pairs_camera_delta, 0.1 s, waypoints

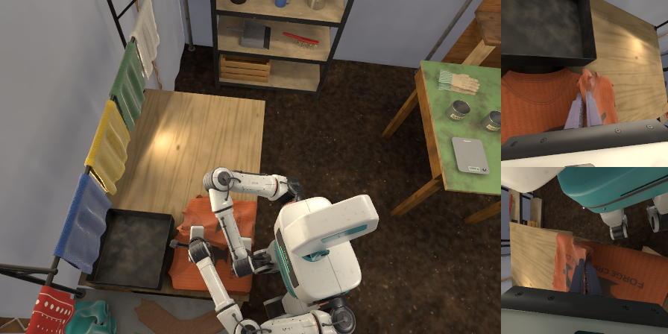R -26 313 1381, -1 -8 100, -8 99 8, 4. L -240 276 1395, -25 -7 97, 8 -100 -6, 8. Base. Camera 2304, 6 -45 -89

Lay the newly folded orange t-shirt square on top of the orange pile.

R: position x=+1 y=+15 z=-8 rotation rx=+0.4 ry=-0.3 rz=-0.9 grip=-4 | L: position x=+1 y=+12 z=-8 rotation rx=-0.1 ry=-0.3 rz=-0.4 grip=-4 | base forward=+0 left=+0 turn_left=+0.0
